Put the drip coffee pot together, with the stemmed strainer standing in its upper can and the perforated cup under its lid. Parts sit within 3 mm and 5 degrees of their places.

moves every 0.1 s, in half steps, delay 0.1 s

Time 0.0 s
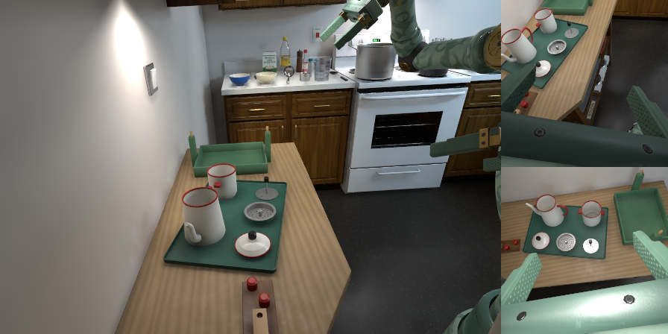C527 R552519466427568500491491599110e629535499 L581554358462550578591536521110e623582274

hold
B502498500
B507494500
B514488500
B520483500
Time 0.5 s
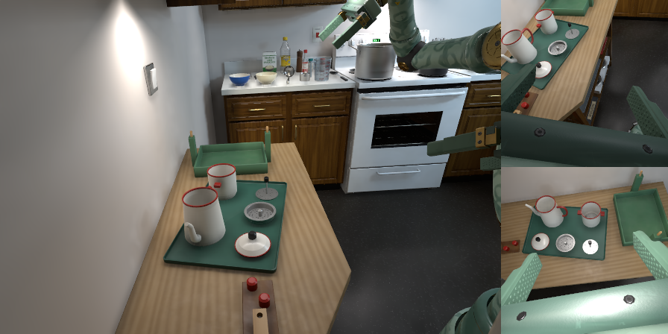C527 R549518468426568500491490599110e625535501 L578554360462550578591536521110e620582276

B524479500
B526477500
B526478500
R502498499 B524480500
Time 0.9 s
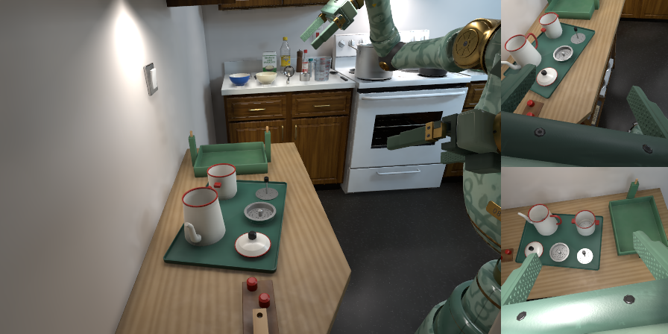C527 R536519477427568500491491599110e613535509 L565554369462550578591536521110e607582284

B519484500
L504498499 B513489500
hold
hold
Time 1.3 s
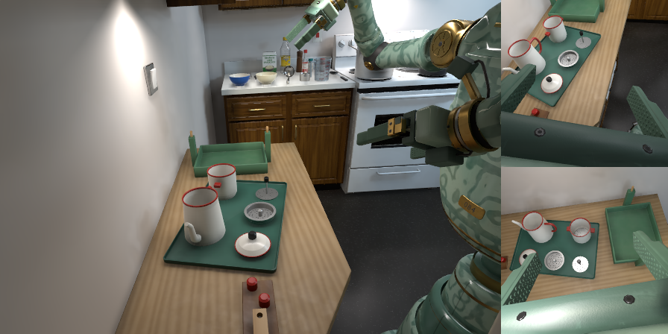C527 R529519481427568500491491599110e607535513 L558554373462550578591536521110e601582288

hold
hold
hold
hold
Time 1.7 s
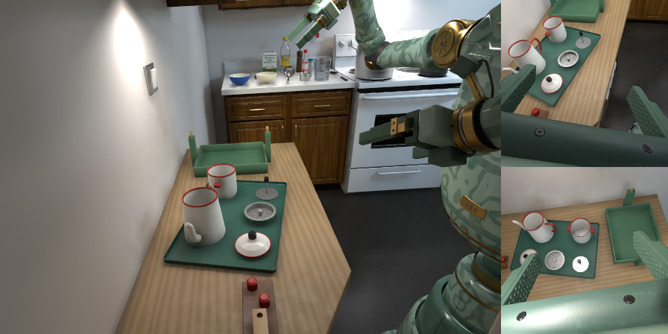C527 R530519481427568500491491599110e607535513 L559554373462550578591536521110e601582288

hold
R500508494501504502500
R494522489500510504500
R486542484498518507500
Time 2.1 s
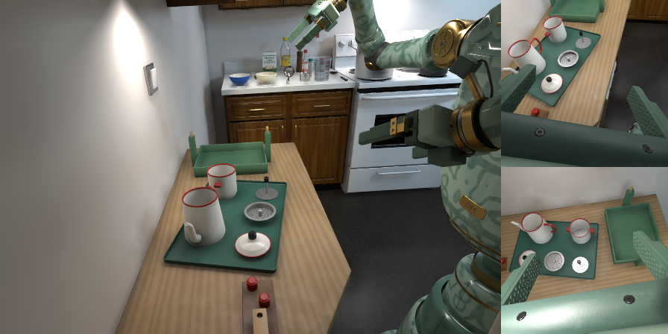C527 R529521479426567503495491599110e607536513 L559554373462550578591536521110e601582288

R480562480499524509500
R471574479496526508500
R463582480495524504500
R458584484497520503500e490504497
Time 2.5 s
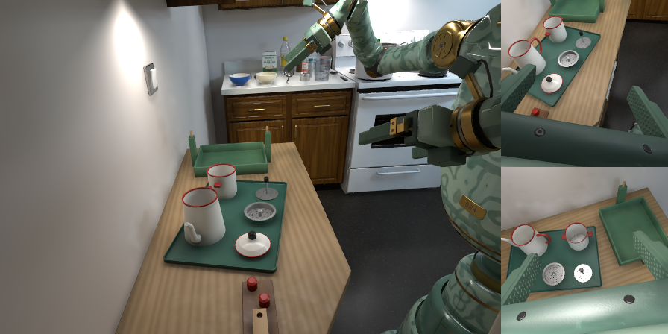C527 R524535476424563514512492599110e606540512 L559554372462550578591536521110e601582288

R457582488500516504500e484516491
R455582489498514507500e479538484
R453582490499512509500e477564472
R451586488501510508500e477580462
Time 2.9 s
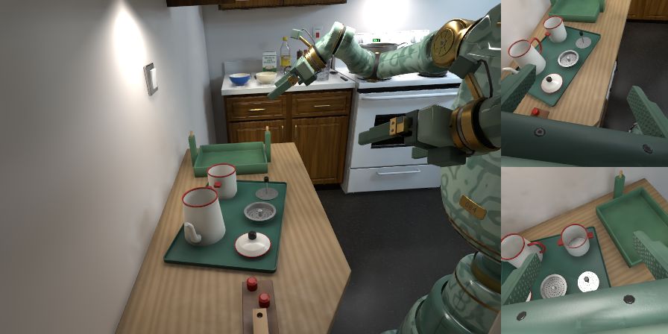C527 R513556473424560524526494596110e602548508 L559554373462550578591536521110e601582288

R450586486502508506500e480576458
R450586486502504506500e487566460
R451586488500500506500e494554466
R452588492498496505500e498540473
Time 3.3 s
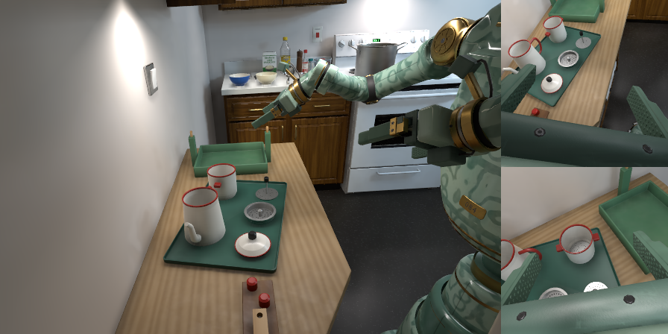C527 R502575470422556527530494595110e598563500 L559554372462550578591536521110e601582288

R452590492498492505500
R457584494495488504500
R464574496494488502500
R476550498496490501500
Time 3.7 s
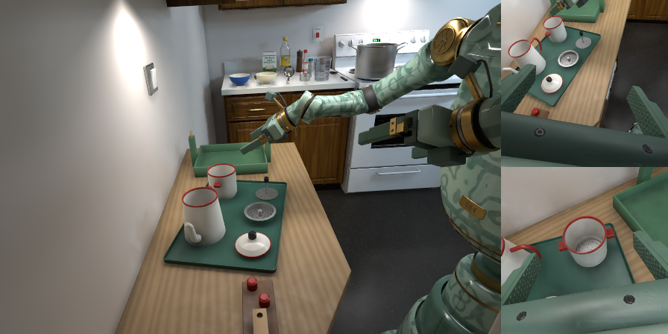C527 R492594468419555520523498597110e598568496 L559554373462550578591536521110e601582288

R485532499496492501500
R494514500
R499504503
hold
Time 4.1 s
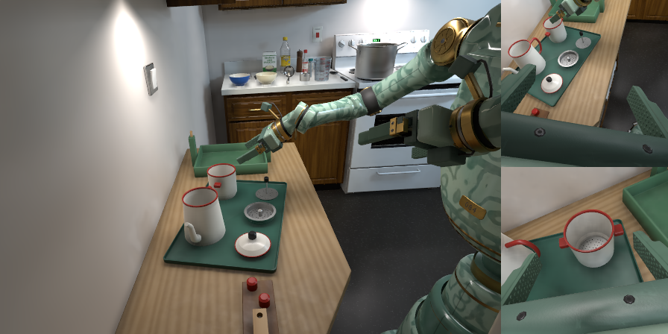C527 R490598468418555516519500598110e598568495 L559554373462550578591536521110e601582288

hold
R492504503
R481514505
R460528508
R445540512
